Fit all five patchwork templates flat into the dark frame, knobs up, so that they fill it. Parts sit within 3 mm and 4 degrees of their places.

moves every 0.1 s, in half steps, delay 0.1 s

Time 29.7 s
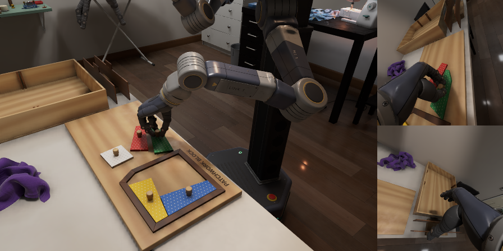C534 R436556474500600500404500473096t515488623i521606624m504606625r487607622l472604602e510559505 L478618417500600500591500460008t515468624i524446625m506442625r491459563l479460556e573590411

L500456486500476500500e502476486
L497472470500456500500
L497486454500434500500
L497494444500420500500
L497498440500414500500
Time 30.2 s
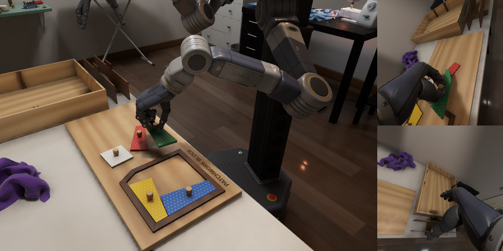C534 R436556475500600500404500473096t515488623i521606624m504606625r487607622l472604602e510559505 L477608411500600500599500490008t515468624i524446625m506442625r491459563l479460556e574586408

L497498440500412500500e487498496
L495498440498410500500e473494494
L495498438498410500500e459492494
L497498438498412500500e448490494
L497500440498414500500e440486493
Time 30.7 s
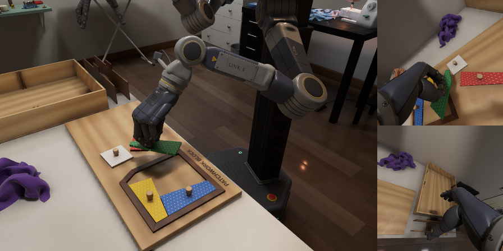C534 R436556475500600500404500473096t515488623i521606624m504606625r487607622l472604602e510559505 L476608393500600500575500566008t515468624i524446625m506442625r491459563l479460556e570585408

L496502450500426500500
L498508464500442498500
L501518480498466498500
L501524494498488500500
L502520502500498500500
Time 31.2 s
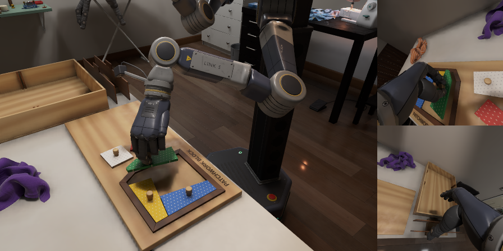C534 R436556474500600501404500473096t515488623i521606624m504606625r487607622l472604602e510559505 L475610381500600500527500596008t515468624i524446625m506442625r491459563l479460556e558583407

L502512502
hold
L501500504
hold
hold
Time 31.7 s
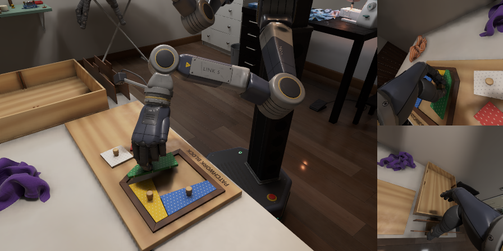C534 R436556474500600500404500473096t515488623i521606624m504606625r487607622l472604602e510559505 L475614381500600500524500597008t515468624i524446625m506442625r491459563l479460556e558585408

L500502502499498496500
L498504502501496494500
L496504503501496496500
L496502503501498496500t501496499i500501500
L500508500
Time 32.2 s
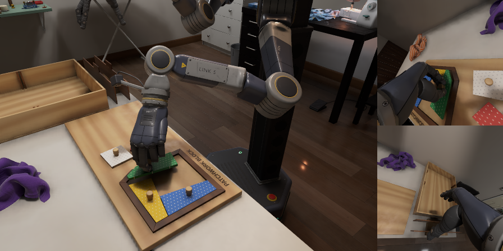C534 R436556474500600500404500473096t515488623i521606624m504606625r487607622l472604602e510559505 L475615381503600501522499598008t515468624i524446625m506442625r491459563l479460556e556585408

L502512502
L503512504
L500508502e502500500
L498506500e500496498
L498504500
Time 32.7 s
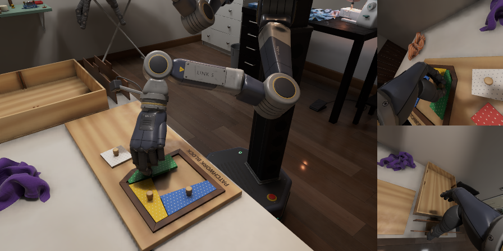C534 R436556474500600500404500473096t515488623i521606624m504606625r487607622l472604602e510559505 L475618381504600501522498598008t515467624i525446626m506442625r491459563l479460556e555585409

L498502502
L498502502
hold
hold
Lt501498500
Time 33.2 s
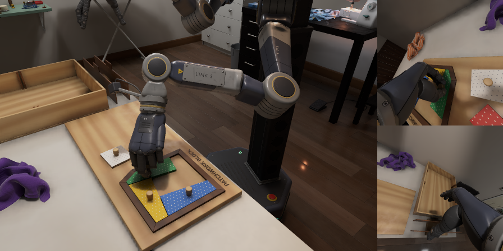C534 R436556475500600500404500473096t515488623i521606624m504606625r487607622l472604602e510559505 L474619381505600501522498598008t515467624i524446626m506442625r491459563l479460556e555585409

Lt500499500i500501500m500501500
Lt500501500i500499500m500499500
Lt500502500i500497500m500498500
Lt500503500i500496500m500496500
Lt500504500i500495500m500495500
Lt500511500i502482501m500488500r500500502l500500501
Lt500508500i502480500l500500502
Li500483499l500501502
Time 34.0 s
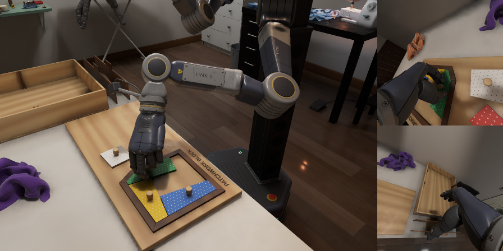C534 R436556475500600500404500473096t515488623i521606624m504606625r487607622l472604602e510559505 L474619381504600501522498598027t515475625i525435626m506433625r491459563l479460557e555585409

Li498490498r499500502
Li498500499l500500501
Li499505500l500500501
Li500506501
hold
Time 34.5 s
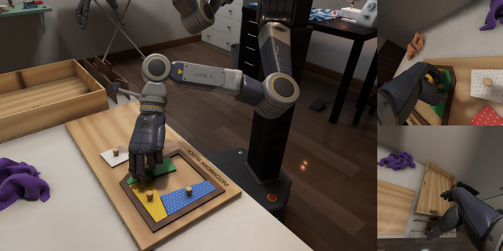C534 R436556474500600500404500473096t515488623i521606624m504606625r487607622l472604602e510559505 L474619381504600501522498598036t515478624i524426625m506428625r490459566l478461559e555585409

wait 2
L500496502
L501490504
L503482504
L503468504
L500456510500504502500
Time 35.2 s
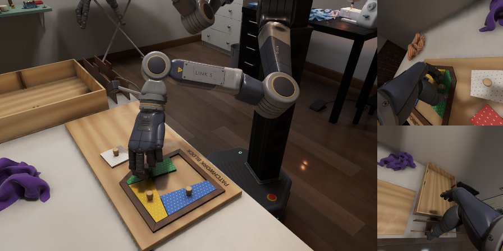C534 R436556474500600500404500473096t515488623i521606624m504606625r487607622l472604602e510559505 L474617381504600501522498598035t515478624i524428625m506428625r490459566l478461559e555584408

L492462538500522502500
L486476567500540502500e510500498
L481490598501556504500e516508502
L475496617501568504500e515514506
L474500621501570504500e509516507
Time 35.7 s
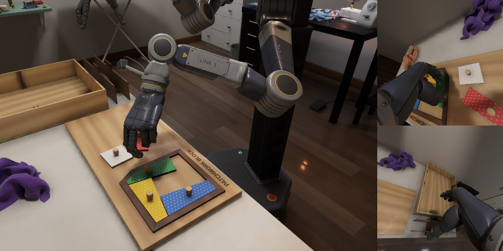C534 R436556475500600500404500473096t515488623i521606624m504606625r487607622l472604602e510559505 L471610394502600500547498588035t515478624i524428625m506428625r490459566l478461559e556584408

L477504613501564504500e503514508
L484512579500546502500
L491516546500528502500
L497510521
hold
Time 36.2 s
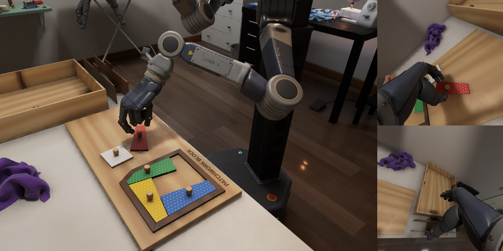C534 R436556475500600500404500473096t515488623i521606624m504606625r487607622l472604602e510559505 L465612418500600499584500555035t515478624i524428625m506428625r490459566l478461559e558587410

hold
L500498502500500500500
L500500502t500496500i500504500m500504500
L500506502t500495500i500505500m500505500
L502512502t500495500i500505500m500505500
L502518502t500495500i500505500m500505500
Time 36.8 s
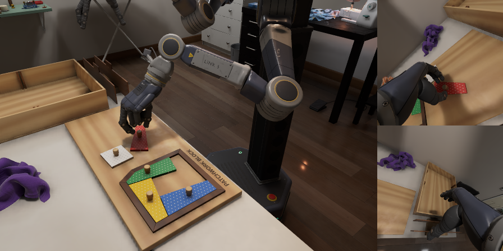C534 R436556475500600500404500473096t515488623i521606624m504606625r487607622l472604602e510559505 L465614419500600500584500554028t515475624i524432625m506432625r490459566l478461559e558588410

L502522502500500500500t500495500i500505500m500505500
L500520502t500495500i500505500m500505500
L500512502t500496500i500505500m500505500
L502504502t500495500i500505500m500505500
L502500502t500495500i500506500m500505500
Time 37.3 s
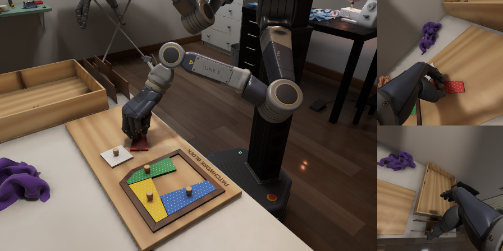C534 R436556474500600500404500473096t515488623i521606624m504606625r487607622l472604602e510559505 L464619418500600500584500554015t515468624i524439626m506439625r490459566l478461559e559591412

Lt500495500i500506500m500505500
Lt500499500i500503500m500501500
Lt500498499i499500499m500501499
Lr500500499l501500499
hold
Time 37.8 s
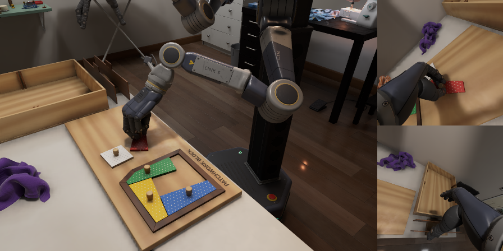C534 R436556475500600500404500473096t515488623i521606624m504606625r487607622l472604602e510559505 L465619418500600500584500554009t515466625i524443626m506442626r490459566l478461559e560591412

hold
hold
hold
L500490502
L500478502
L502460502e490476485
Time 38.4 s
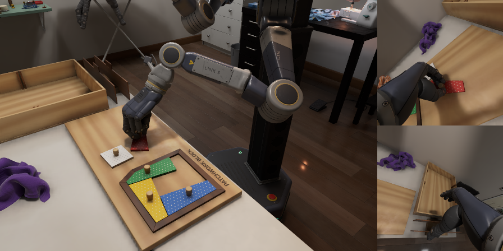C534 R436556475500600500404500473096t515488623i521606624m504606625r487607622l472604602e510559505 L465619418500600500584500554009t515466625i524442625m506442626r490459565l479461559e559591412

L510448497500498500500
L528456473500490500500
L549472450500482500500
L572486428500476500500e562502498
L586496414500470500500e575506503
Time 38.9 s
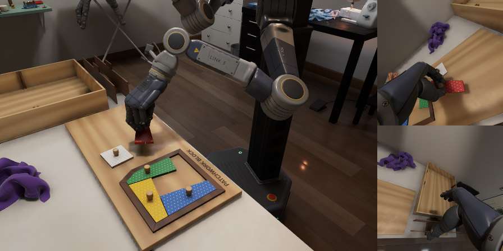C534 R436556475500600500404500473096t515488623i521606624m504606625r487607622l472604602e510559505 L468609414500600500581500558009t515466625i524442625m506442626r490459565l479461559e562587409

L591498407500468500500e576508509
L588498412500470500500e569508514
L577502423500474498500e555506514
L560508440500478498500e541508514
L535518464498486500500e524510512
